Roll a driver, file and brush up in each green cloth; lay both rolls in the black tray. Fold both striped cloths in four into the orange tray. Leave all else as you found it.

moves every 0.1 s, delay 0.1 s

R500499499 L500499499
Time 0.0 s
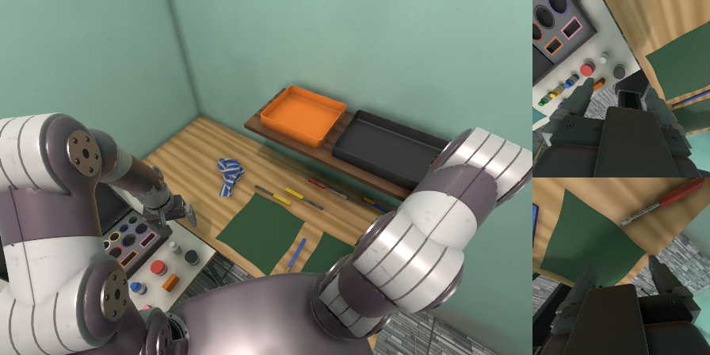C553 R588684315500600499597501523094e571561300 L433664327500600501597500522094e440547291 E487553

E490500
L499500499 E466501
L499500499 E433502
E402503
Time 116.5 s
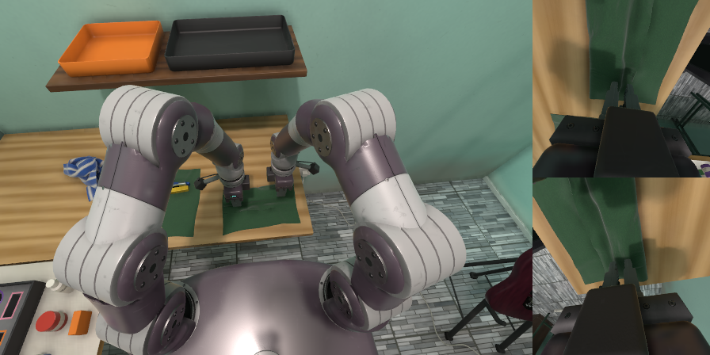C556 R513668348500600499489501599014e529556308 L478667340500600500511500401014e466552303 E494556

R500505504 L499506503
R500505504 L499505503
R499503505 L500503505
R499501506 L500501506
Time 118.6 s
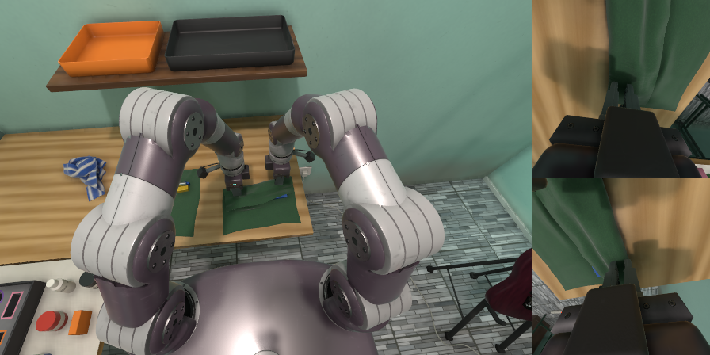C556 R511670360500600499490501599014e528561315 L477670349500600500511500401014e466557309 E494556

L500501498
L500503499
L500503499
hold
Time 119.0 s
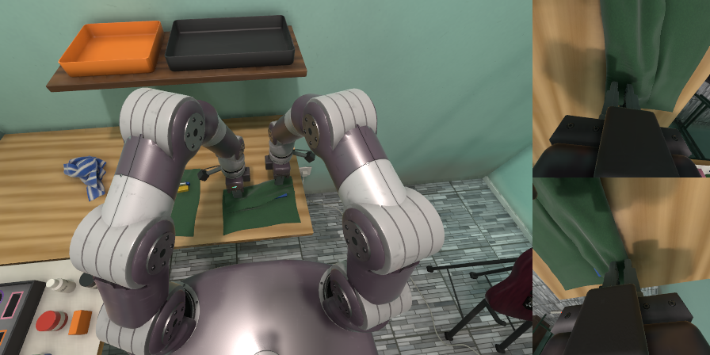C556 R511670360500600499490500599014e528561315 L477671349500600500511500401014e466557310 E494556

hold
L499502503
L499502506
L499501508
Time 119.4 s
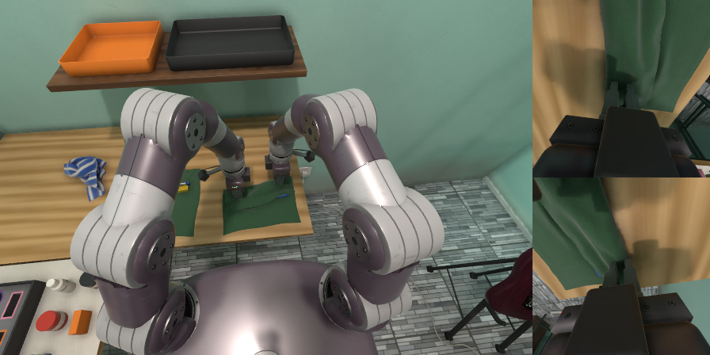C556 R511670360500600500490500599014e528561316 L477671350500600500511500401014e466558311 E494556

L499501507
L500502507
L500501508
L500501508
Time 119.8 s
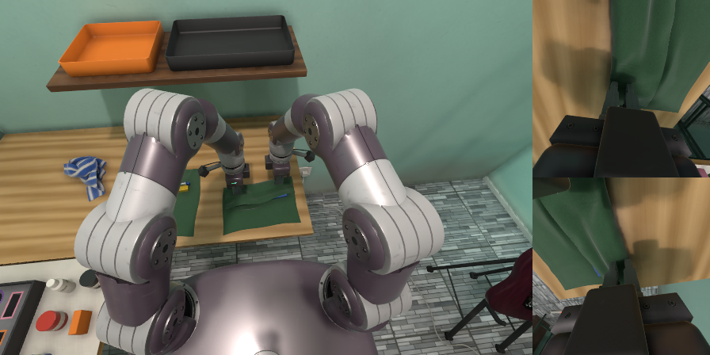C556 R511670360500600500489500599014e528561316 L477671353500600500511500401014e466559312 E494556

L499501507
L500501504
hold
L500501500
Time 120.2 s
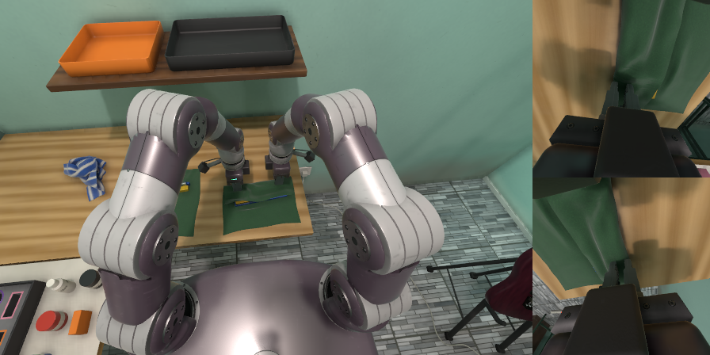C556 R511670360500600499490501599014e528561315 L476671356500600500511500401014e466560313 E494556

hold
R500500499500500500503 L500501499500500500503
R501497498 L500496498
R501492497501500500503 L500490497501500500503
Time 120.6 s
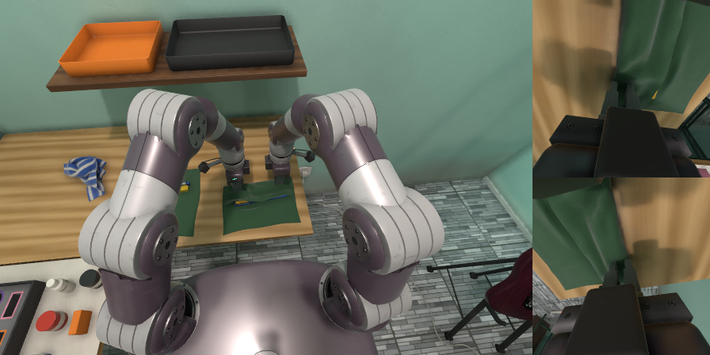C556 R511670360500600499490501599017e528561315 L476671355500600499511500401017e466559313 E494556

R500489496 L500487497
R500489494 L500487494500500500500
R501494485 L500492485
R502499475499500500503 L502498475
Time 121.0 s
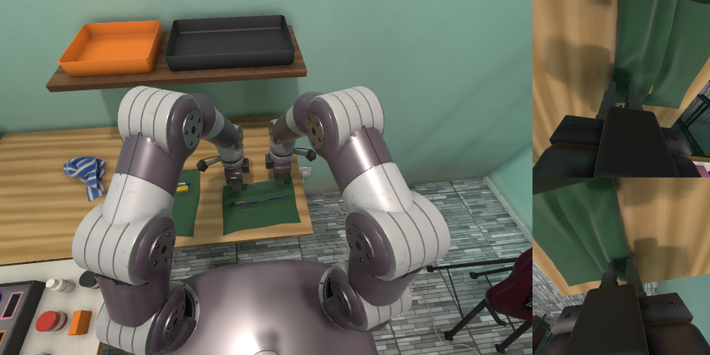C556 R512666357500600500490500599020e529557311 L476666353500600500511500401020e465555308 E494556

R503500470 L503499470
R503500470500500500500 L503499470500500500504
R503501470 L502500470
R503501470 L502500470
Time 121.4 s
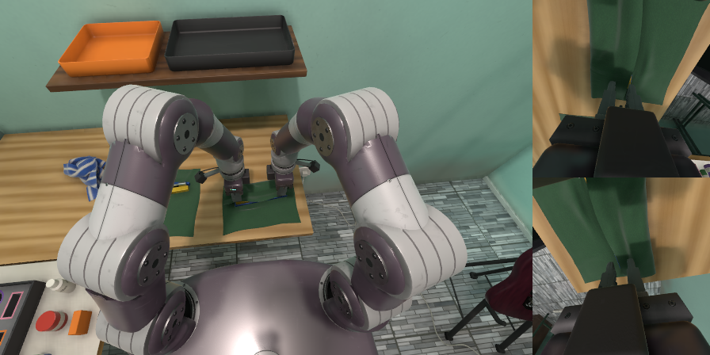C556 R513666345500600500490500599023e530553304 L478666341500600501511501401024e466551302 E494556

R503501470 L502500470
R502501471500500500503 L503501471
R502505477 L502505477
R502510483 L501508482
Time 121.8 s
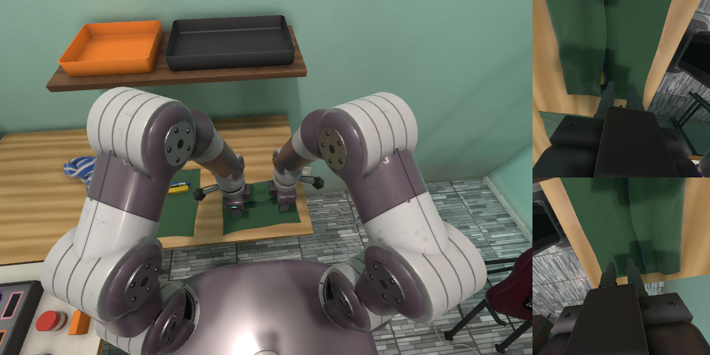C556 R514667333500600501489499599026e530551298 L479667328500600501511501401024e467548297 E494556

R501511485499500500500 L501510485
R501510487 L502510487
R501506491 L501506491
L500501496
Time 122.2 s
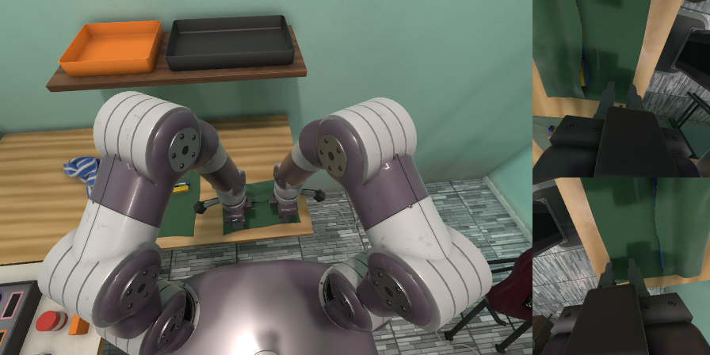C556 R515672327500600500489500599026e530552298 L479671322500600500511500401024e469550297 E494556

hold
hold
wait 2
R500502500 L500502500
R500505500 L500505500
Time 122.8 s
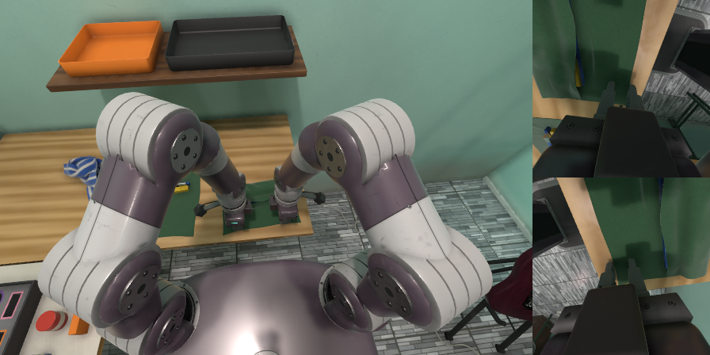C556 R515672326500600500490500599026e529553298 L479671322500600500511500401024e469550297 E494556

R500506501 L500505500
R500506501 L500505499
R500506500 L499505499
R500505500 L500505500
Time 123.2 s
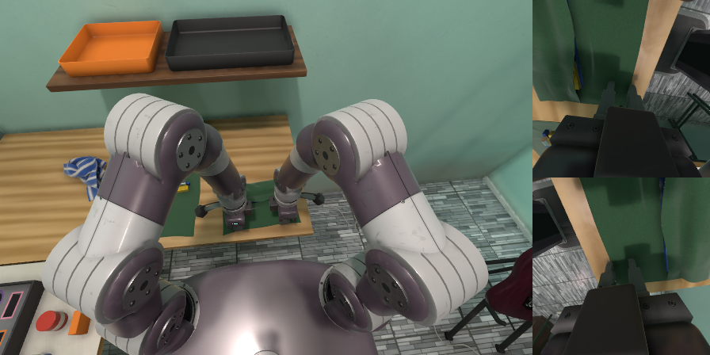C556 R515675327500600500490500599026e528555300 L479674322500600500511500401024e469552299 E494556

R500503500500500500497 L500503500
R500503500500500500496
hold
R500503500501500500503
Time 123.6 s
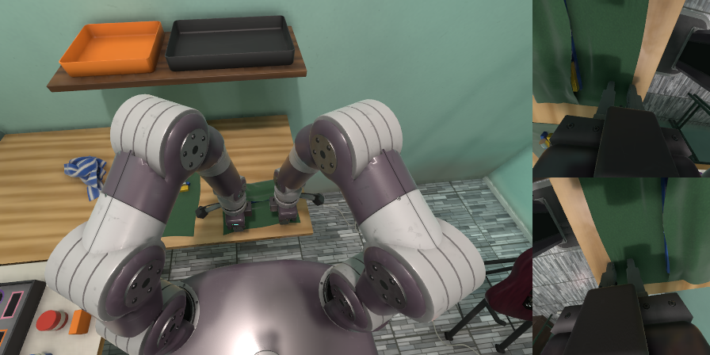C556 R515675327500600499490501599022e528555301 L479675322500600500511500401024e470552300 E494556

hold
hold
hold
hold
R500502501500500500495 L500501501500500500496
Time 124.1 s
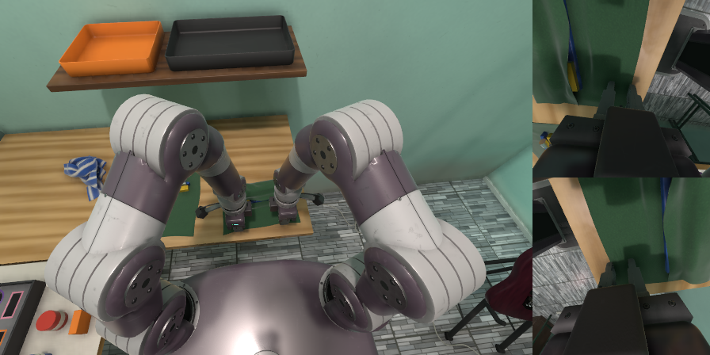C556 R515675327500600500489500599025e528555301 L479675322500600500511500401024e470552300 E494556

R500502503 L500502503500500500492
R500502504500500500492 L499502504
R500502504501500500492 L499502503500500500496
R500502504 L499502503
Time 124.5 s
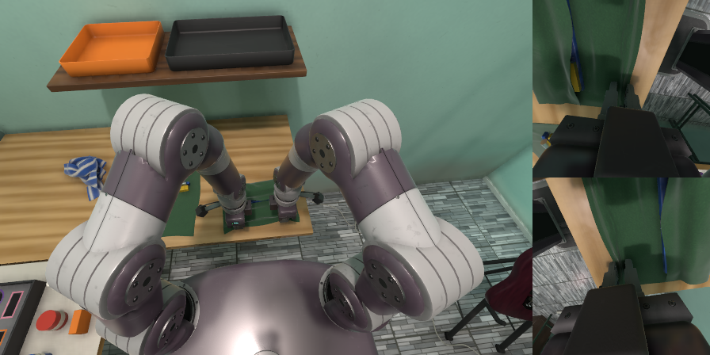C556 R515675329500600500489500599012e528555301 L479675324500600500511500401013e469553300 E494556

R499502503500500500495 L500502504500501500495
R499502503 L500502504
R500502502500500500497 L500502502500500500497
hold
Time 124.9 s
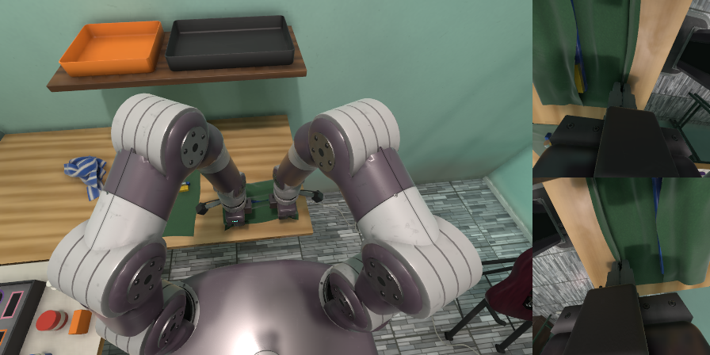C556 R515675330500600500489500599002e528555302 L479675325500600500510500400002e469553301 E494556

hold
hold
R500502500500500500497 L500502501500500500497
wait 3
R500497502 L499497502
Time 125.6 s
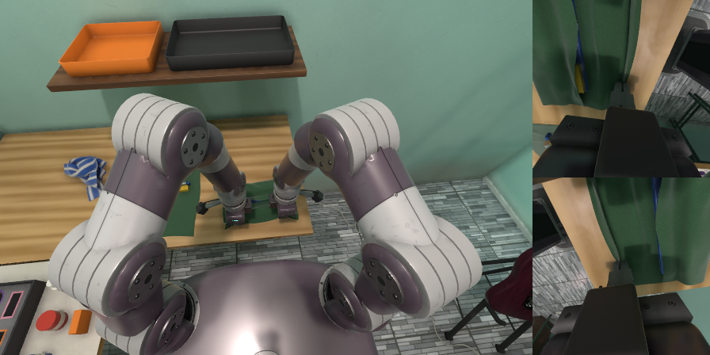C556 R515675330500600500490500599002e528555302 L479675325500600500510500401002e469553301 E494556

R500492504 L499492503
R500489504 L500488503
R499488504 L500487504
R499487508 L499487507
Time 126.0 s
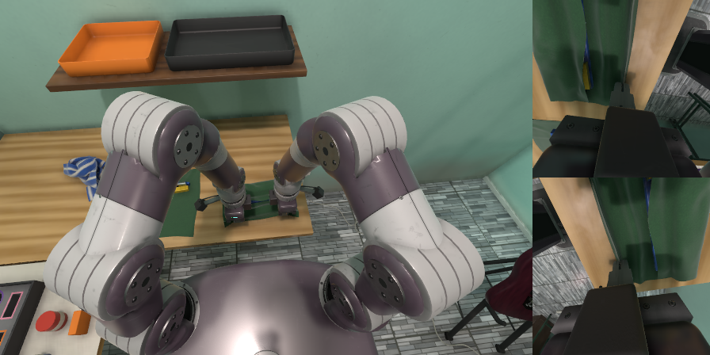C556 R514671332500600500489500599002e529553300 L479670326500600500510500401002e468550299 E494556

R499486512 L498486511
R498486514 L499486514
R499487514 L499487514
R498490517 L498491516
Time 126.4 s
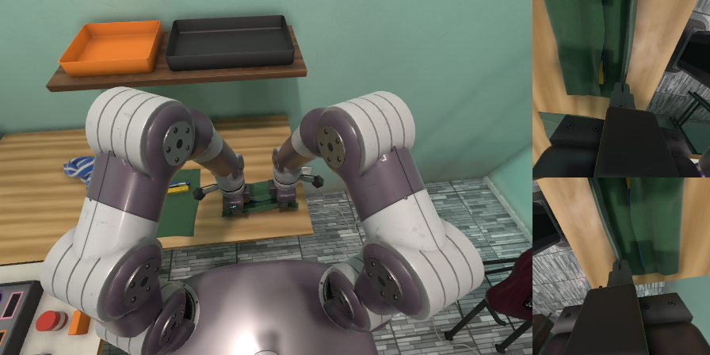C556 R514665338500600500489500599002e530551300 L478665332500600500510500401002e466548298 E494556

R498494519 L498495519
R498495522 L498497521
R498496521 L498497521
R498499518501500500500 L498499518
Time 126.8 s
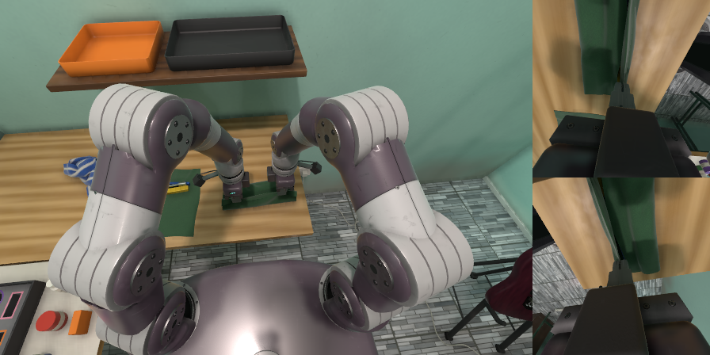C556 R513663347500600499489501599002e530553305 L477663341500600499510499401002e465550302 E494556

R498503515 L498502515
R498504514 L499504514
R499503514 L499504514
R499503514 L498504514
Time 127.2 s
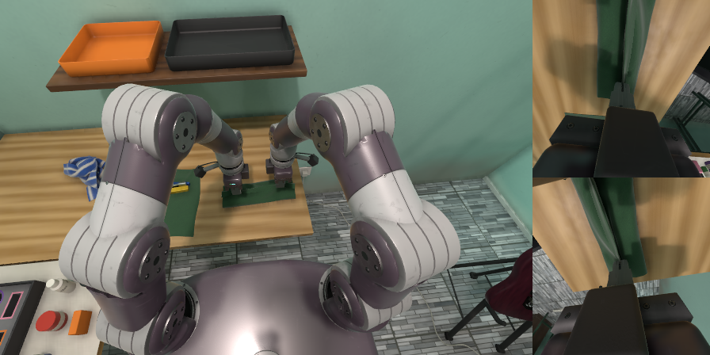C556 R512665354500600500489500599002e529556310 L477665348500600499510499401002e465553306 E494556

R499504513 L498504513
R499503512 L499503511
R499501510 L499501509
R499501508 L499501509
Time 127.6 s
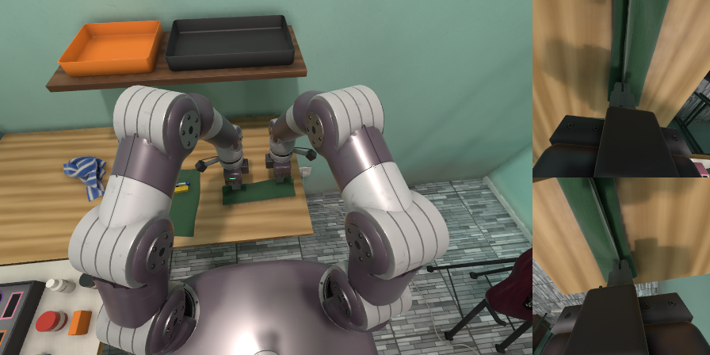C556 R512666359500600500489500599002e528559314 L476666354500600499510499401002e465556309 E494556

R499501508 L499501508
R499500509 L499501508
R499500508 L499501508
R499501508 L499501508
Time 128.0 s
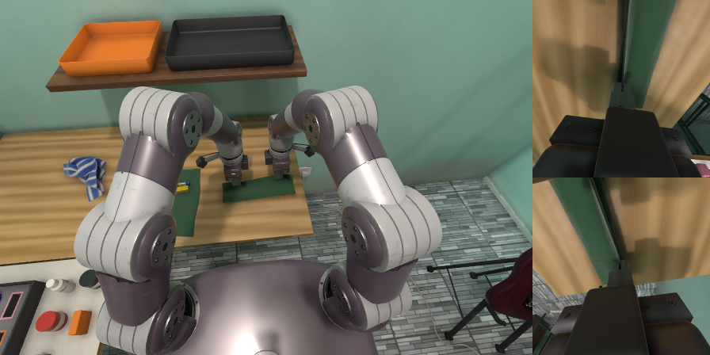C556 R511667363500600500489500599002e528561316 L476667358500600499510499401002e465558312 E494556

R499501507 L499500508
R500500504 L500500505
hold
L500499499
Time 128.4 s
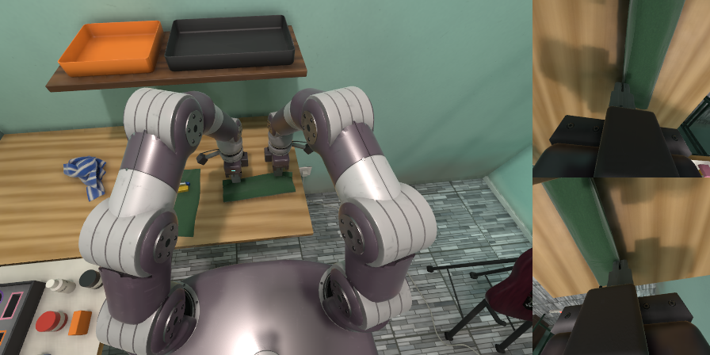C556 R511667366500600500490500599002e527562317 L475667360500600500510500401002e465560313 E494556

hold
hold
R499500503 L500500502
R499501507 L499500505
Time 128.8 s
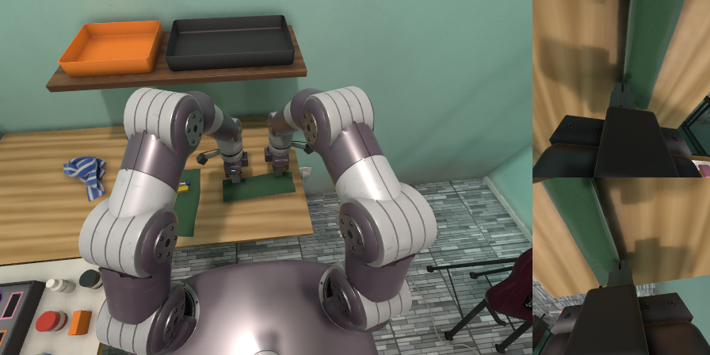C556 R511668366500600500490500599002e527562318 L475667361500600500510500401002e464560314 E494556

R499501508 L499499507
R499500508 L499500507
R499500507 L499500506
R499500507 L499500506
